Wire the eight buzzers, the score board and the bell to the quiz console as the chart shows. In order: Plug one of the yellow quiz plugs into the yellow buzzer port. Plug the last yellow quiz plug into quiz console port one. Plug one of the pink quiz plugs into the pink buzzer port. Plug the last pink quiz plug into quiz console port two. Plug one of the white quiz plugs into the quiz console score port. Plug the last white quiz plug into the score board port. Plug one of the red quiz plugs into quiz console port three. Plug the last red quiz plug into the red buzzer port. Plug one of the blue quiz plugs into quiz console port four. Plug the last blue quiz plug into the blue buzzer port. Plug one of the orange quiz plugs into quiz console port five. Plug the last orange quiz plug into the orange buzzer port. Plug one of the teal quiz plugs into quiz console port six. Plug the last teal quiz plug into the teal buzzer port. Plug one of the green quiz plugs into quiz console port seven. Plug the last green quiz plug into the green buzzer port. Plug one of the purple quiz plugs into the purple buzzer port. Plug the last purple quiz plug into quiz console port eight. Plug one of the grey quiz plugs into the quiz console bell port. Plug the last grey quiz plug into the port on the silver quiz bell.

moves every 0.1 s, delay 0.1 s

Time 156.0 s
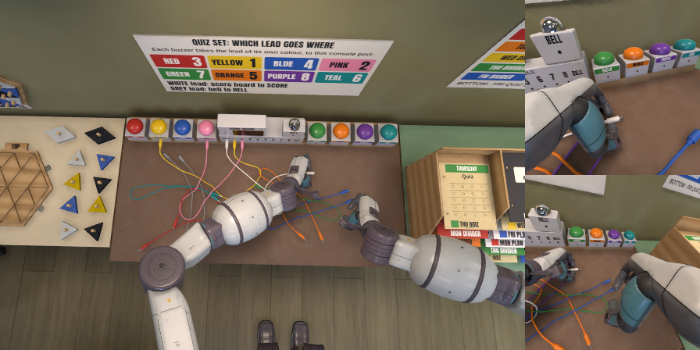C578 R576766272470595498554519582010t524537633i526580636m509554592e678683201 L553807315544590500500500400010t525463632i526420635m509445593e439717229

Lt499501501
Lt499498501i500503500
Lt499496501i500505501
hold
Li500505500
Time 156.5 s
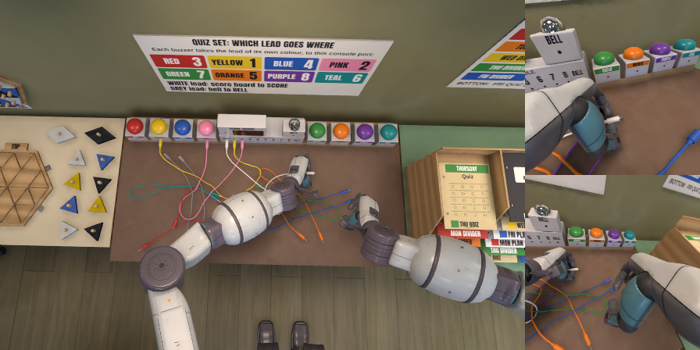C578 R576766272470595498554519582010t524537633i526580636m509554592e678683201 L553807315544590500500500400005t525461633i526424636m509445593e439717229

Lt499498500i501506499
Lt499498500i501506500
Lt499497500i500505500
Lt499497500i500505500
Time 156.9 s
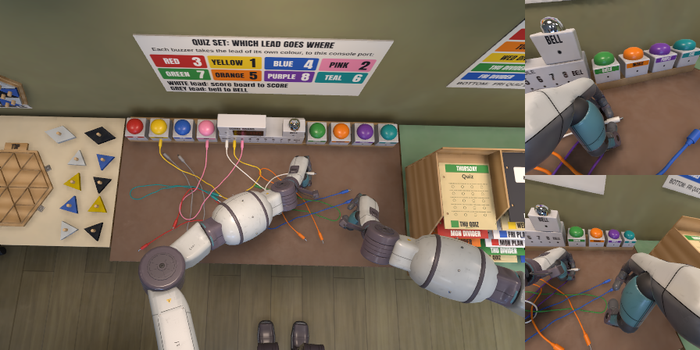C578 R576766272470595498554519582010t524537633i526580636m509554592e678683201 L553807315544590500500500400001t525459633i527430636m509445593e439717229

Lt499501501i500501500
Lt500498499i501503498m500500499
Lt500495497i501506496m500501496
Lt500492496i501508495
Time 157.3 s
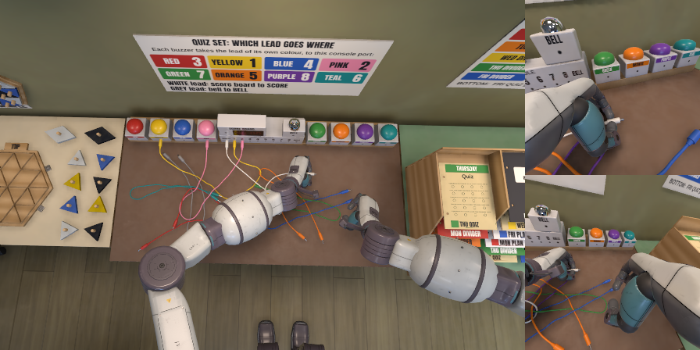C578 R576766272470595498554519582010t524537633i526580636m509554592e678683201 L553808315544590500500500400000t525458632i528432635m509445592e439717229

Lt500492497i501507496m500500496
Lt500491498i501508497m500500496
Lm500500496
Lm500500496
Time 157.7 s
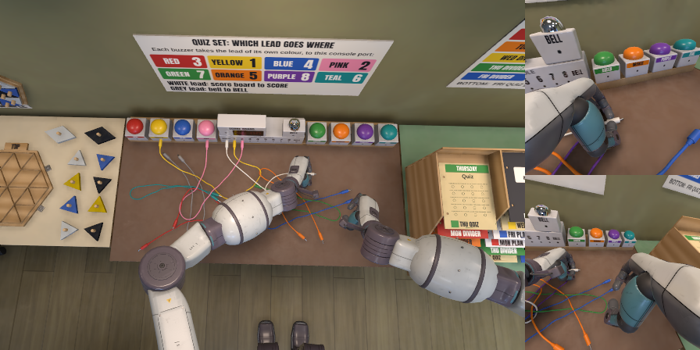C578 R576766272470595498554519582010t524537633i526580636m509554592e678683201 L553807315544590500500500400000t525458633i527433635m509446586e439717229

Lm500500496
hold
L500501500t500491496m500500496
L500498500
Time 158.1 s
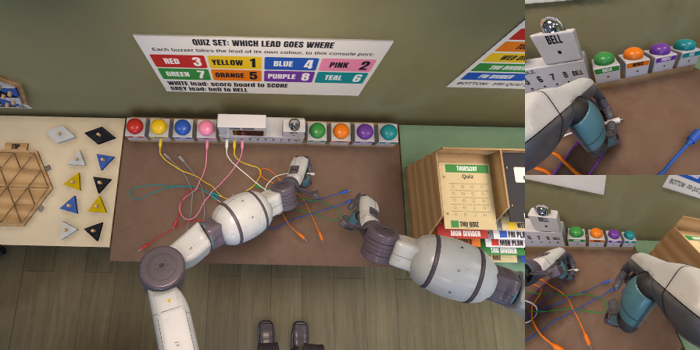C578 R576766272470595498554519582010t524537633i526580636m509554592e678683201 L553807315544590500500500400000t525458633i527433635m509446582e439717229

L500493500
L500488500t500493497i501507496m500498498
L499483498t501496498i501504498
L496479494i501503498e490485501
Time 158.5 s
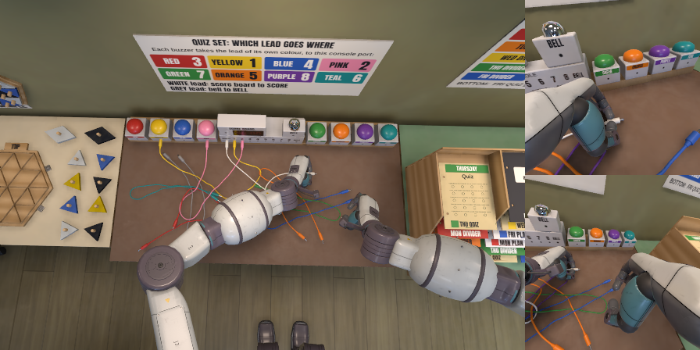C578 R576766272470595498554519582010t524537633i526580636m509554592e678683201 L553803315544590500500500400000t524458633i527433636m509444579e438715229

L492475489
L487473483t500496498
L485476480t500495498i500505497
L488481483i501506497
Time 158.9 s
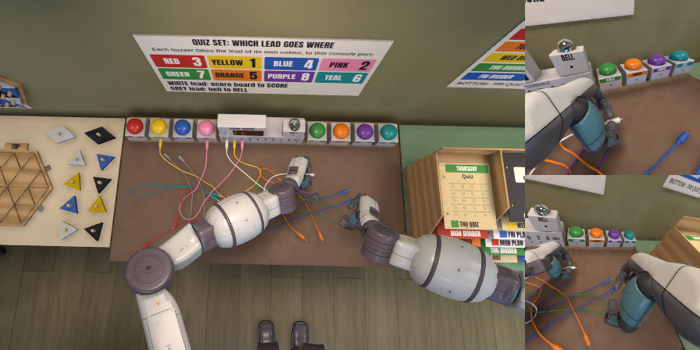C578 R576766272470595498554519582010t524537633i526580636m509554592e678683201 L548793309544590501501501400000t525457633i527432636m509444578e429709226

L493489489t500493497
L497496495t501492497i502507496
Lt501495498i501505497
Lt500497499i500504498
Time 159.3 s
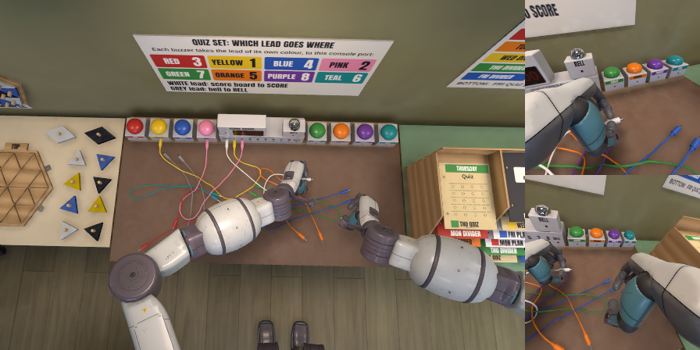C578 R576766272470595498554519582010t524537633i526580636m509554592e678683201 L547790306544590501500501400000t525457633i528432636m509444578e426708225

hold
hold
hold
hold
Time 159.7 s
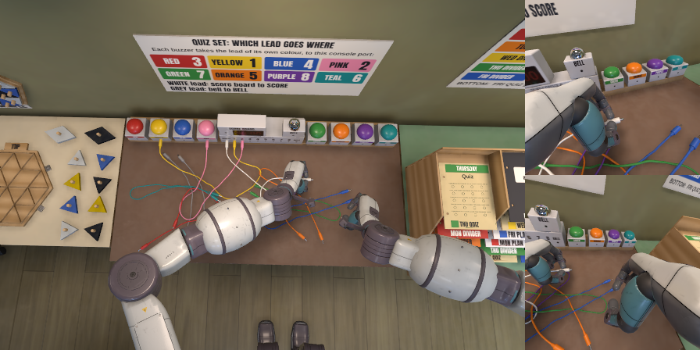C578 R576766272470595498554519582010t524537633i526580636m509554592e678683201 L547790306544590500500500400000t525457633i527432636m509444578e426708225

hold
L497499500500496500500e500499500
L494498500500492500500
L491497500500487500500
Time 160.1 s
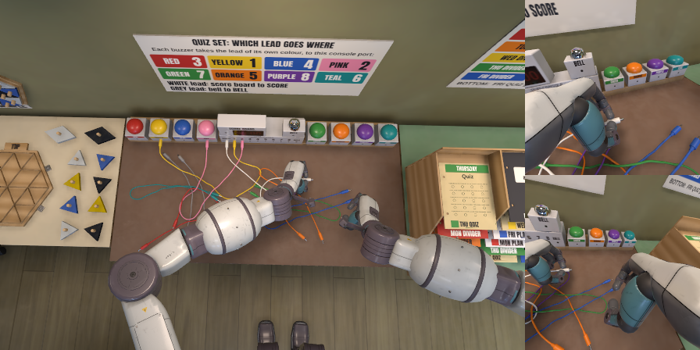C578 R576766272470595498554519582010t524537633i526580636m509554592e678683201 L546790306544590502504500400000t525457633i527432636m509444578e425708225

L489497500500483500500
L487496501500480500500t501495498
L487495501500480500500i501505497e502506500
L487495500500480501500t501494497i501506497e504503501
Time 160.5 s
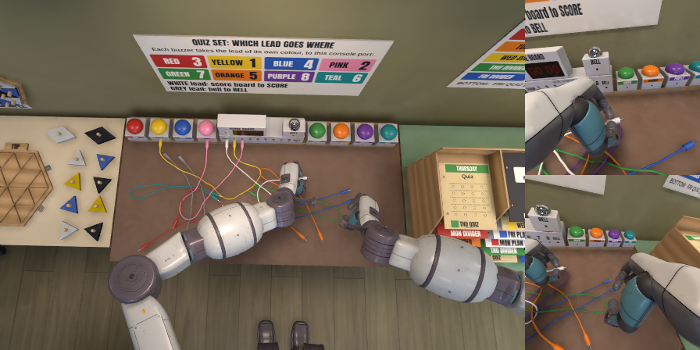C578 R576766272470595498554519582010t524537633i526580636m509554592e678683201 L541788307543589512527500404000t525457633i527432636m509444578e425712223

L486495501500480501500t501493496i501507496e506503502
L484494501499480500500t501492496e505504501
L482495502498480499500i502508495e504504501
L478494503497480499500e501502500
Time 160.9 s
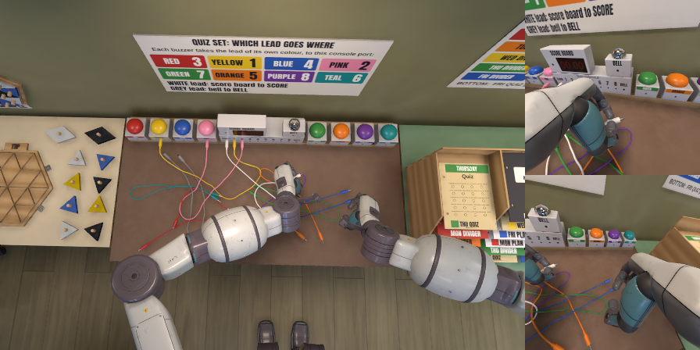C578 R576766272470595498554519582010t524537633i526580636m509554592e678683201 L534786308538589523555498417000t525457633i527432636m509444578e426713223

L474494504496481498500e497500499
L467493505494482496500e490498496
R499501501 L462491506493482494500e484496492
R492502506499499501500 L455489507492484491500e477494487
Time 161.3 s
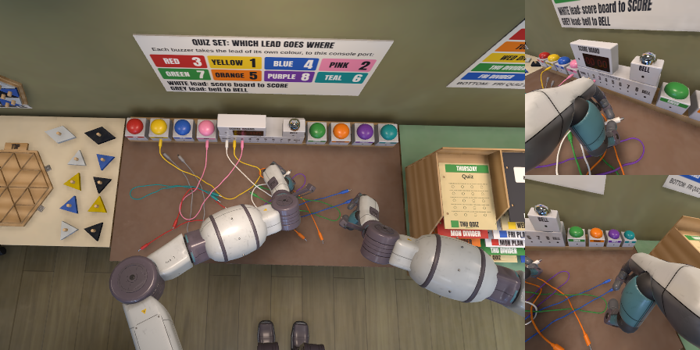C578 R576766272470595498554519582010t524537633i526580636m509554592e678683201 L521783310537589526574489434000t525457633i528432636m509444578e422713221

R484506512497497503500 L452489507491486490500e473493483
R475512520494496506500 L448489507491486489500i501507496e469492481
R468515527492495508500 L449485506492487488500t500495498i500505498e469491479
R464518531491494509500 L447483504492487487500t500496498i500504498e467491477
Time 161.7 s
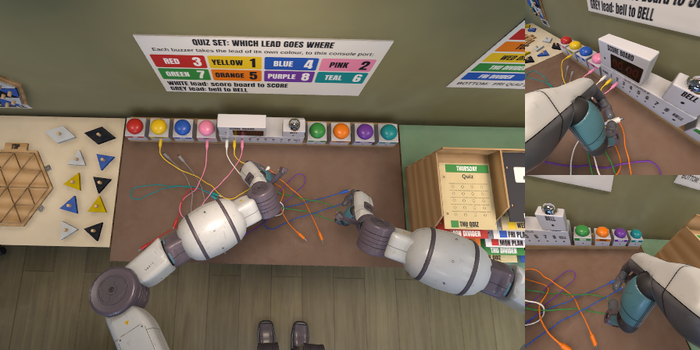C578 R568769278465593491549527583010t524537633i526580636m509554592e671685208 L504779312544586525582472450000t525457633i528432636m509444578e410710214

R462516532491494509500 L447480502493487487500t500497498i500503498e467490475
R461517531491494509500 L447480501493487487500t501496498i501504498e469490474
R460516532491495509500 L449480501494488487500i501503498e472491475
R462516531491495509500 L455487504495489488500i501504498e478494479
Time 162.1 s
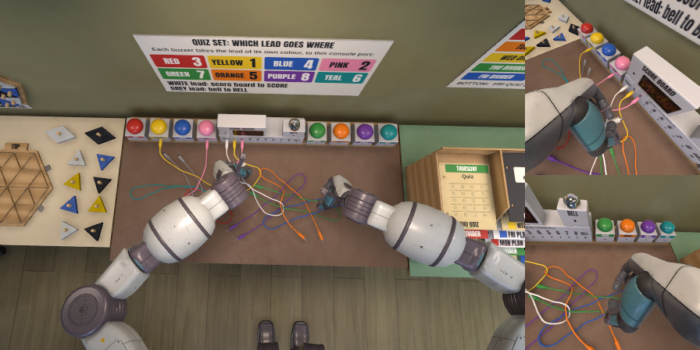C578 R550776291455585473536545581010t524537633i526580636m509554592e657691219 L481769313556578527582451471000t525457633i528432636m509444578e398706203

R465518528491496508500 L465500507496490490500e486500485
R473512523494497506500 L480508512498493494500
R481508516496498504500 L493513512499497497500
R491505507 L501512507
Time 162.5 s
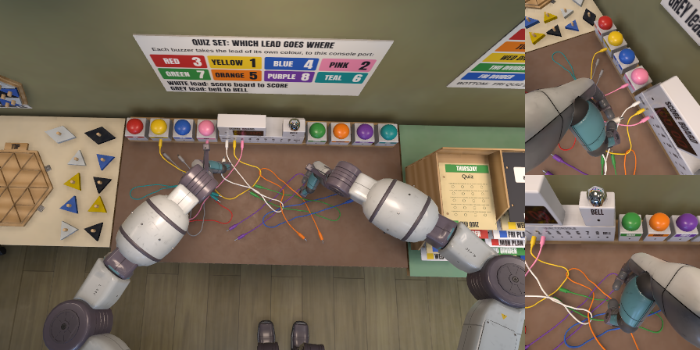C578 R538781300450578462528556578010t524537633i526580636m509554592e644698226 L471771317561573529579441481000t525457633i528432636m509444578e395707200

L501505502
hold
hold
hold
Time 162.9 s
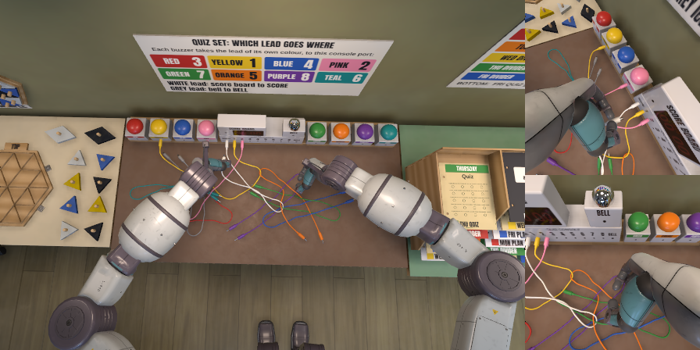C578 R538781300449577462528557578010t524537633i526580636m509554592e643698226 L472773317561573530579441481000t525457633i528432636m509444578e396708201

R500501501
L500500501
hold
hold
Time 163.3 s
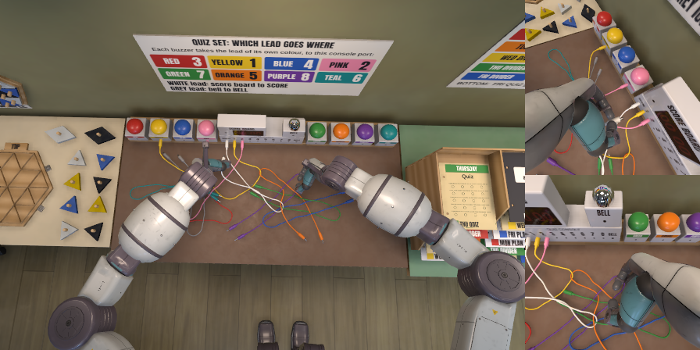C578 R537782301449577462528557578010t524537633i526580636m509554592e643698226 L471773317561573530579442481000t525457633i528432636m509444578e396708201

L500500500
hold
hold
L501500508498497500500
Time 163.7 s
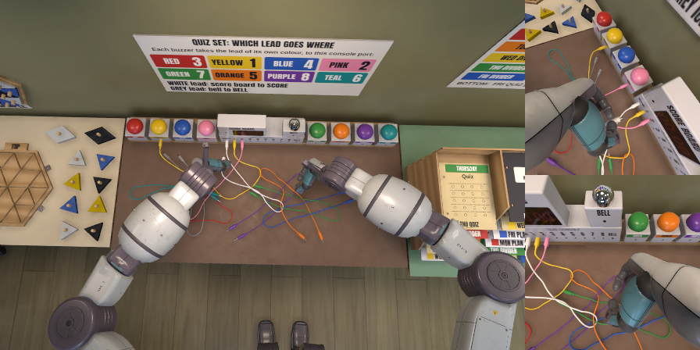C578 R537782300449577462528557578010t524537633i526580636m509554592e643698226 L471773317561573530579442481000t525457633i528432636m509444578e396708201

L502499515496495500500
L504499521495494501500
L503500523494493501500
L504500524493492501500e526496525
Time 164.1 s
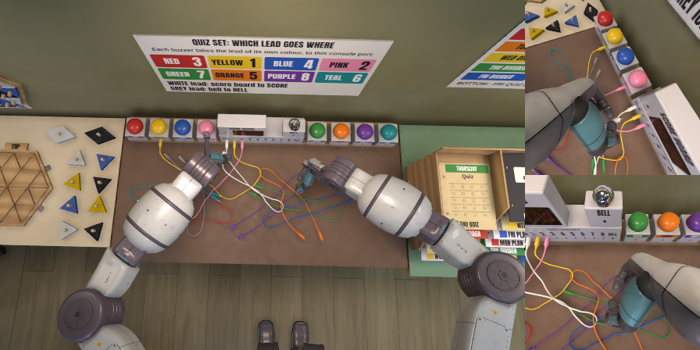C578 R537782300449577462528557578010t524537633i526580636m509554592e643698226 L472773325559575530580441491000t525457633i528432636m509444578e403708208

L503500524493492501500t501495498
L503499522495494501500t501494497i501505497
L502500518496495500500t501493497i501506497
L501499514497497500500t501492497i501507497
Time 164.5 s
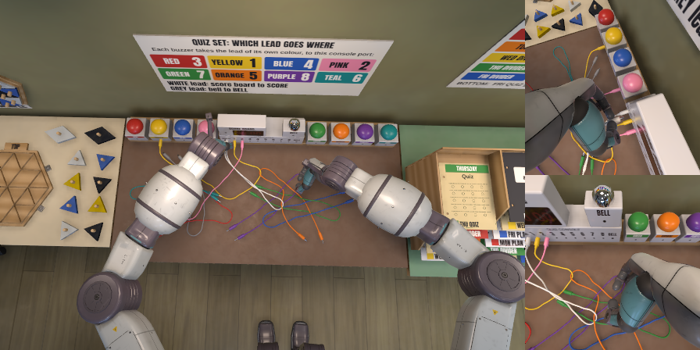C578 R537782300449577462528557578010t524537633i526580636m509554592e643698226 L473773334556578528580441504000t526457633i528432636m509444578e413707217

L500499510t501491496i501508496
L500500507t501493497i501507497
L500500506501499501500t500496498i500504498
L500500506t500497498
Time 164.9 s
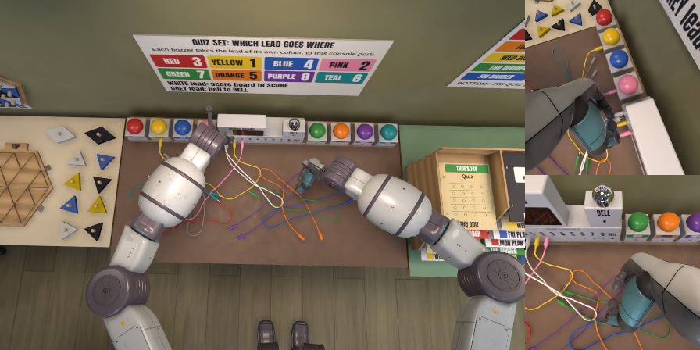C578 R537782300450577462528557578010t524537633i526580636m509554592e643698226 L473772337555578528581441505000t525457633i527432636m509444578e416707219

L501500505
L500500504i501503498
L500500504
Lt501496498
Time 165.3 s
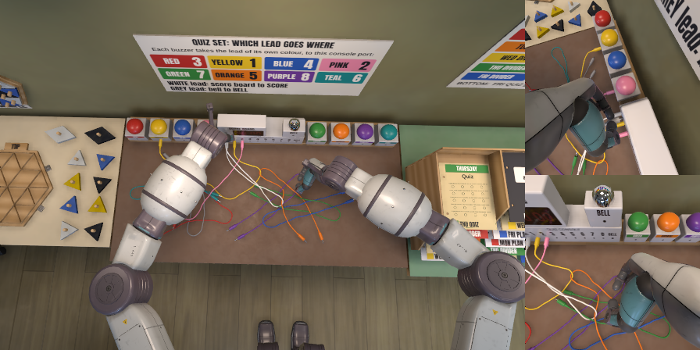C578 R537781300449577462528557578010t524537633i526580636m509554592e643698226 L473772339555578529581441505000t525458633i528432636m509444578e418707220

Lt502495498i501505498
Lt502494498i501506497
Lt502493497
Lt502492497i501507496
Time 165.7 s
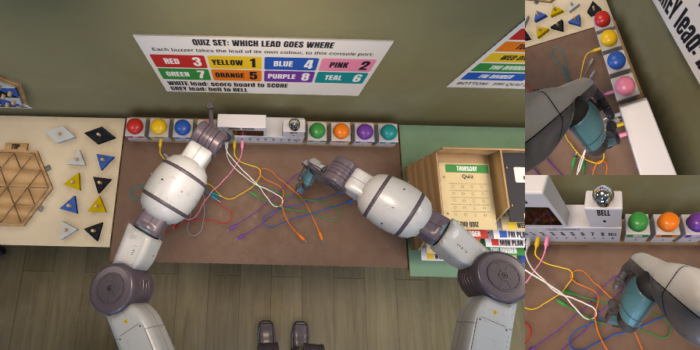C578 R537781300449577462528557578010t524537633i526580636m509554592e643698226 L473772339555578529581441505000t525457633i528432636m509444578e418707220

L500500502t502487494i502512493m500501501
L500500504t503481490i503518488
L501500504t503480489i504518488
L501499504t504479490i504520488
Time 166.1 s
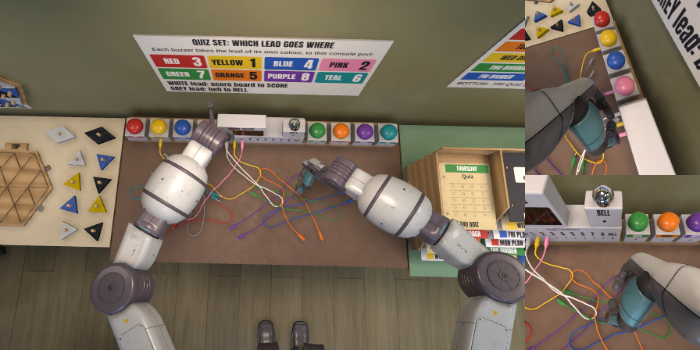C578 R537781300449577462528557578010t524537633i526580636m509554592e643698226 L474772339555578529581441505000t525457633i528432636m509445579e419707221

L501499503
Lt504480489i504520487m500499499
L500502503
hold
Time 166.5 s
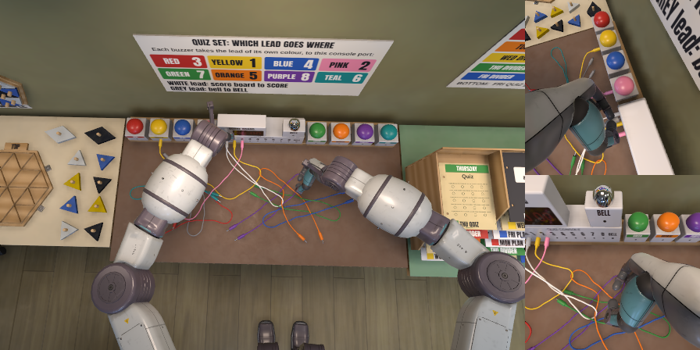C578 R537781300449577462528557578010t524537633i526580636m509554592e643698226 L474772340555578529581441505000t524456633i527432637m509444579e419707221

L499502503
L498502503
hold
L498501503
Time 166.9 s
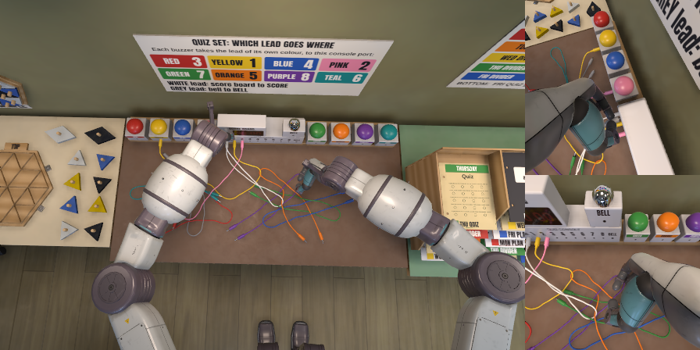C578 R538781300449577462528557578010t524537633i526580636m509554592e643698226 L474772340555578529581441505000t524456633i527432637m509444578e419707221

L498500503
L498499503
L499499504
L500499504
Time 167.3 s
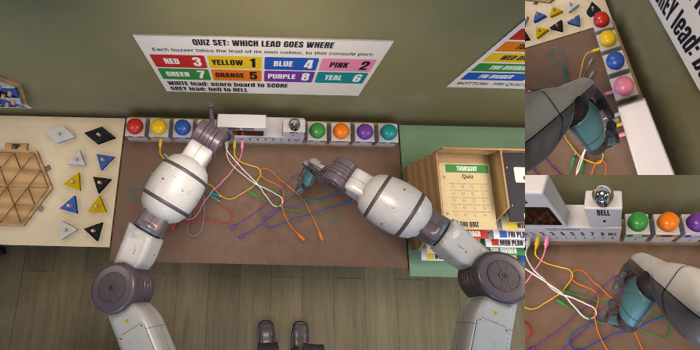C578 R537781300449577462528557578010t524537633i526580636m509554592e643698226 L474772340555578529581441505000t524456633i527432637m509444578e419707221

L501499504
hold
L501500504
L500501505
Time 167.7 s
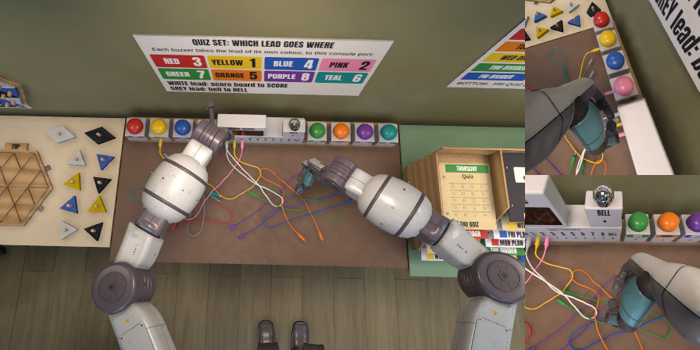C578 R537781300449577462528557578010t524537633i526580636m509554592e643698226 L474772340555578529581441505000t524456633i527432637m509444578e419707221

L500501506
L500500507
L501500507
L501500508
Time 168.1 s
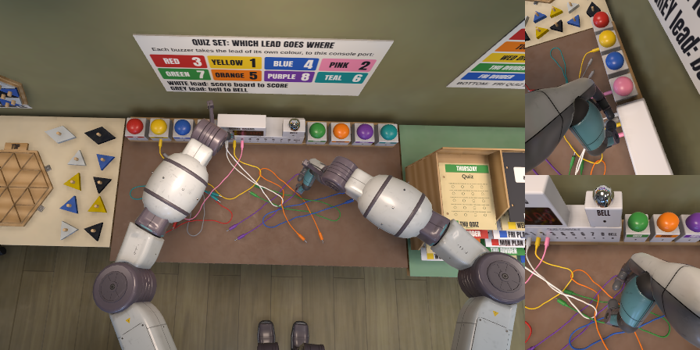C578 R537781300449577462528556578010t524537633i526580636m509554592e643698226 L474772341555578529581441505000t524456633i527432637m509444578e420707222

hold
L501499505
hold
hold
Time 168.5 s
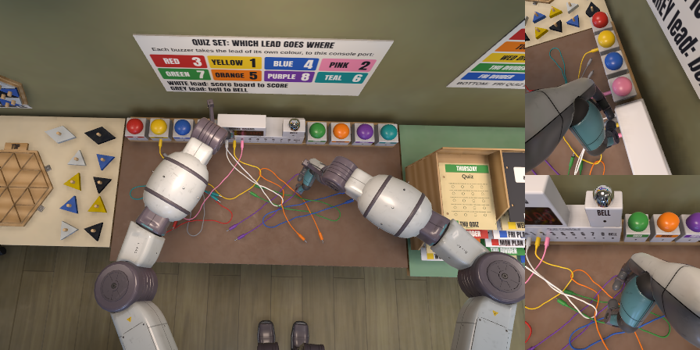C578 R537781300449577462528556578010t524537633i526580636m509554592e643698226 L474772341555578529581441505000t524456633i527432637m509444578e421707222

hold
hold
L501500503
L500500501e499496500
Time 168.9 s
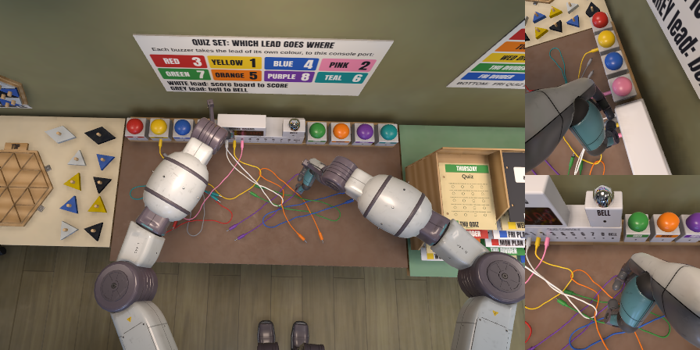C578 R537781300449577462528557578010t524537633i526580636m509554592e643698226 L474772341555578529581441505000t524456633i527432637m509444578e420707222

L500500499
L500500498
L500501498
Lt504484492i503517489
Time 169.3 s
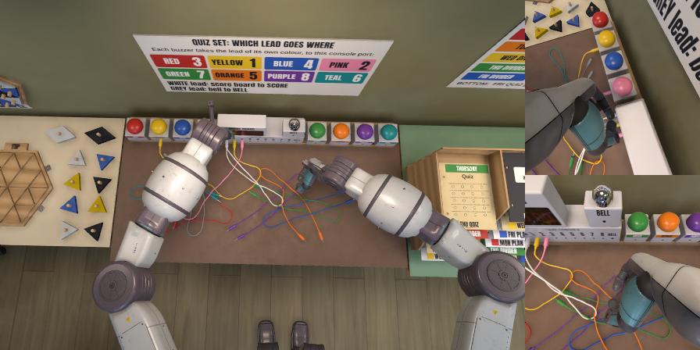C578 R538782301449577462528557578010t524537633i526580636m509554592e643698226 L474772341555578529581441505000t525456633i528432637m509444578e420706222

Lt504487494i503513492m500500499
Lt504486493i503515491
Lt502488494i499514491
Lt502485493i497517488
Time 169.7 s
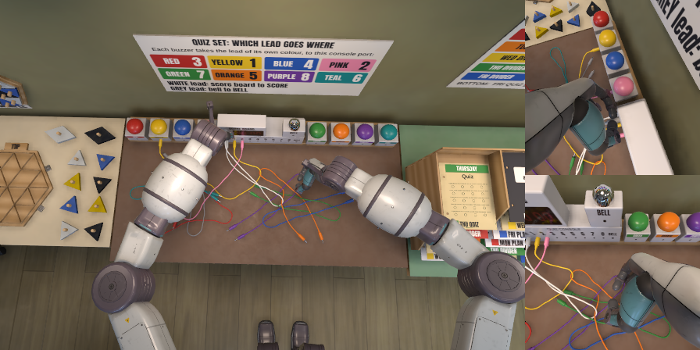C578 R537781300449577462528557578010t524537633i526580636m509554592e643698226 L474773341555578529581441505000t525457634i528433637m509444578e420706221

Lt504483491i503515489m500500501
Lt504481490i504517488
Lt501490495i501509494
L499501500t499500500i499500500m500500499
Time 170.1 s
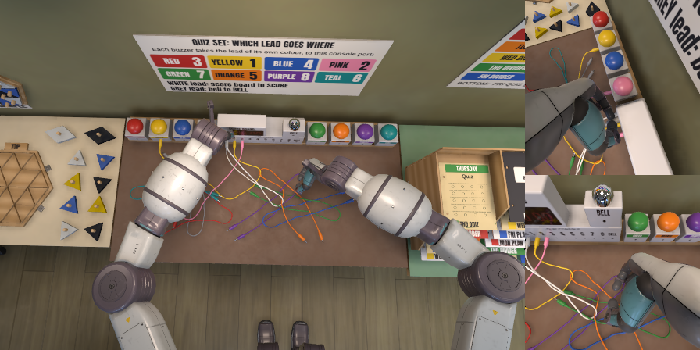C578 R537782300449577462528557578010t524537633i526580636m509554592e643698226 L474772341555578529581441505000t525457634i527433636m509444578e420706221

Lt500501500
Li500499500
Lt500501500i500499500
Lt500501500i500498500
L498498498t500505500i499494500m500500501
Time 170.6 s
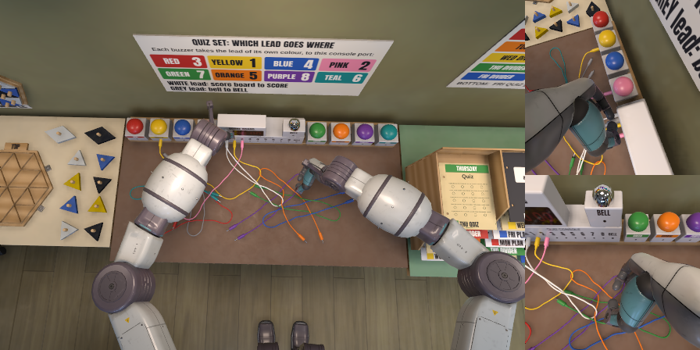C578 R537782300449577462528557578010t524537633i526580636m509554592e643698226 L473773341555578529581441505001t525459634i527431637m509444577e419707221

L495493495t500509500i499489499m500501507
L493486489t499509500i499490499m500503509
L495481483t499503499m500501510
L499479475500501500500t499499500m499500508
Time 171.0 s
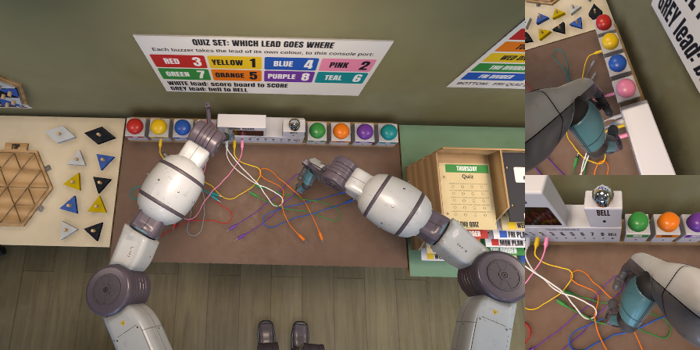C578 R537781300449577462528557578010t524537633i526580636m509554592e643698226 L471767335555578529581441505013t524467633i526420636m509446588e415705218

L503479468499502502500t500497500m499499506
L505481462499504505500t500497500e478488485
L505484459499506508500e480486486
L502489462499507510500e483488488
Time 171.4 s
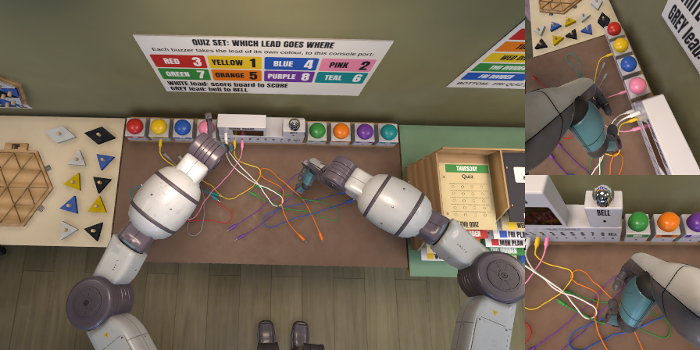C578 R537781301449577462528557578010t524537633i526580636m509554592e643698226 L473761322551582527585447501011t524464633i526420636m508445592e406701212

L501494470499506509500
L501498482499504506500
L501498493
L500500498
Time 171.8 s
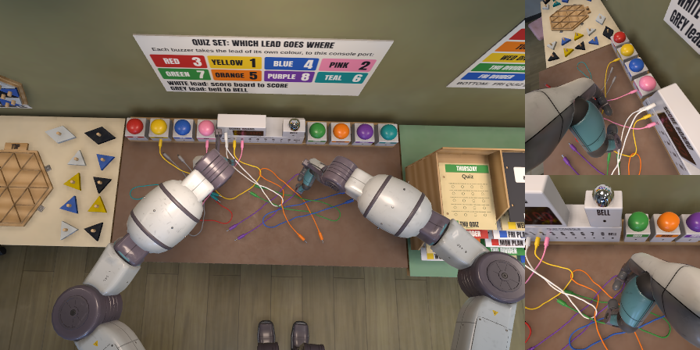C578 R537781300449577462528557578010t524537633i526580636m509554592e643698226 L473759313545586524589455497010t524464633i526420636m508445592e402699209

hold
hold
hold
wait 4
R504494490503499498500
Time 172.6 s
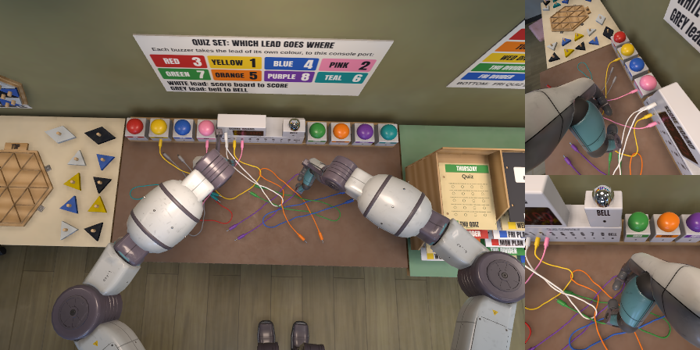C578 R537782300449577462528557578010t524537633i526580636m509554592e643698226 L473759313545586523589455497010t524464633i526420636m508445592e402699209

R509487479506499495500
R516479466510499493500e531475485 L501499499
R520475457513498491500e534471482
R521472452514498490500e534472480
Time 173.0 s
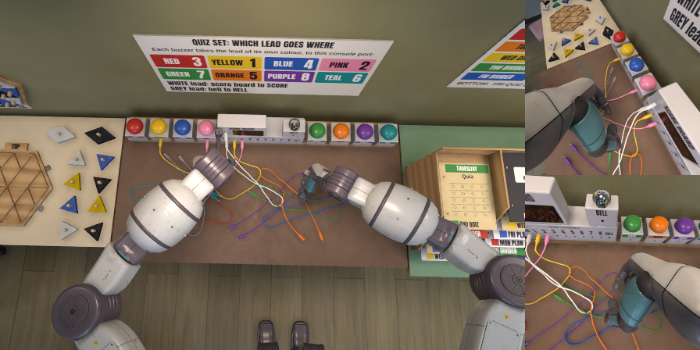C578 R543775289457586472531543585010t524537633i526580636m509554592e654690221 L473759313545586523589454497010t524464633i526420636m508445592e402699210

R519474454513499489500e529476481
R515480463510499491500e521483485
R510485475507499494500e513488490
R506494486503499496500
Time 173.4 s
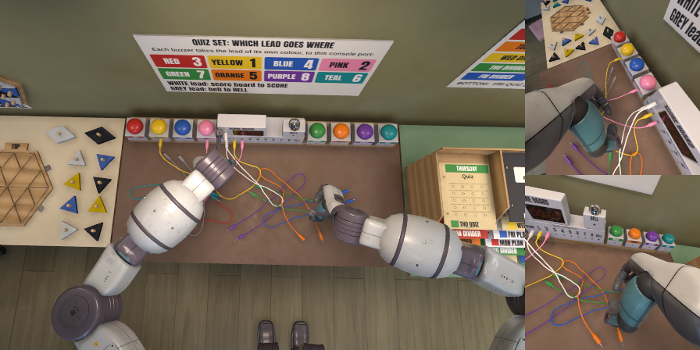C578 R550766275467593486534526590010t524537633i526580636m509554592e663683215 L473759313545586523589454497010t524464633i526420636m508445592e402699209

hold
hold
hold
hold
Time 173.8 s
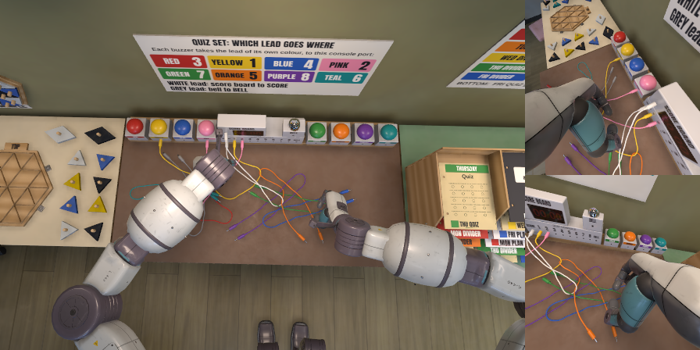C578 R551766273469594487534524591010t524537633i526580636m509554592e664682214 L473759313545586523589455497010t524464633i526420636m508445592e402699210

hold
B500502500
B501504500
L499500500 B501508500
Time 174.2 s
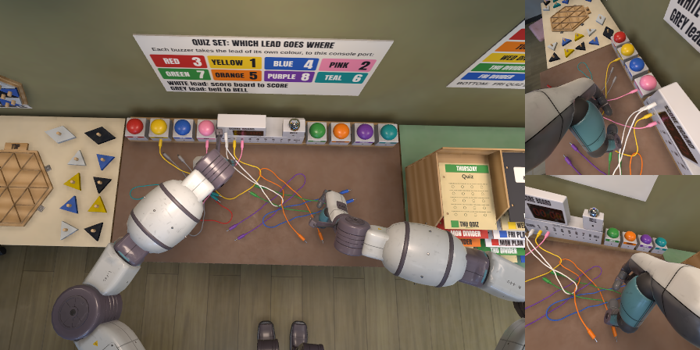C578 R550766273469594487534524591010t524537633i526580636m509554592e663682214 L472759313545586523589455497010t524464633i526420636m508445592e402699210

B502510500
B502513500
B502516500
B502519500
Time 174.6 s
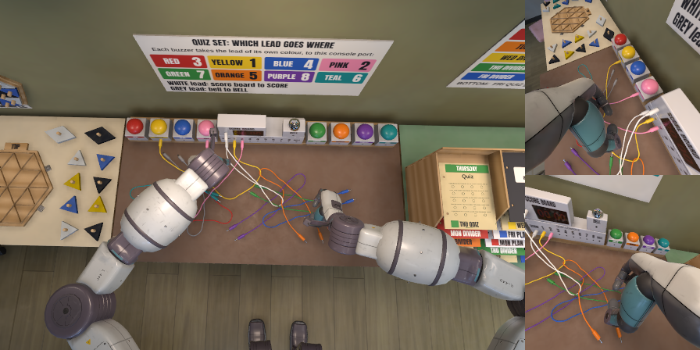C578 R545766274469594487534524591010t524537633i526580636m509554592e658682215 L466759314545586523589455497010t524464633i526420636m508445592e397699210

R499500500 B503521500
B504523500
B504525500
B504527500
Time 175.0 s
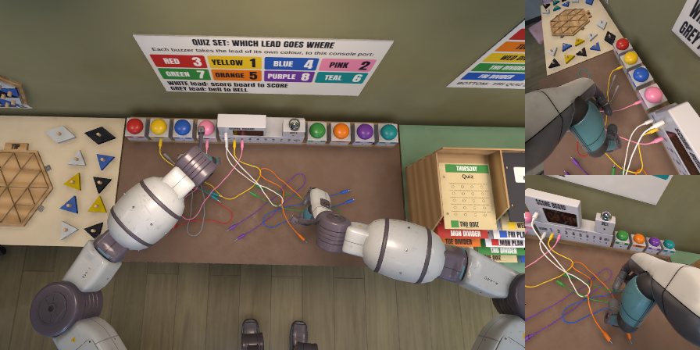C578 R536766276469594487534524591010t524537633i526580636m509554592e649682217 L458759316545586523589455497010t524464633i526420636m508445592e387699212

B504529500
B505531500
B505533499
B505535499
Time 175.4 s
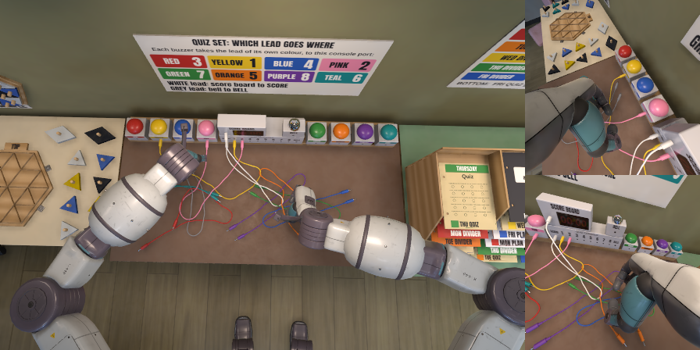C578 R524766278469594487534524591010t524537633i526580636m509554592e637682219 L446759318545586523589455497010t524464633i526420636m508445592e375699214

B505537500
B506538500
B506539500
B506540500
